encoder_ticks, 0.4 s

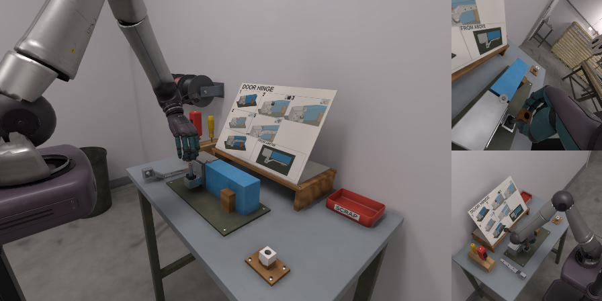R joints -10 36 22 107 -47 70 150, 445 78 140, 0 1 -100, -1 -100 -1, 21, tips 15 29 124, 21 65 125, 3 65 126, -13 60 122, -27 62 110. Torso joints 775. Base. Camera 116 -547 416, 57 74 -35, 79 -61 -1
1938,2454,2297,3269,1510,2843,3752,21,15,29,124,21,65,125,3,65,126,-13,60,122,-27,62,110,775,0,0,2048

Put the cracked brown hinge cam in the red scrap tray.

1949,2454,2312,3267,1506,2853,3753,6,16,41,121,20,57,123,4,60,124,-13,60,122,-28,62,110,775,0,0,2048
